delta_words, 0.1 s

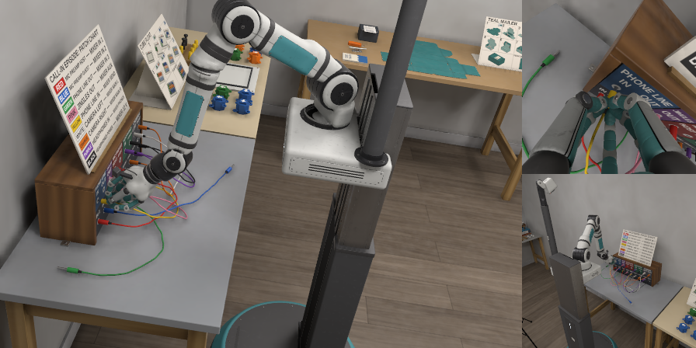R -294 1024 1338, -71 70 6, 29 22 93, 5, tips 0 -10 144, 9 -3 144, 4 8 144, -6 11 146, -12 -6 146. Camera 1169, 7 55 83, 99 -13 0

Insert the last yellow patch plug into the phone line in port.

R left 11 up 1 tipaway 0 close 5t500504497i493502495m497494496r505490494l511506493
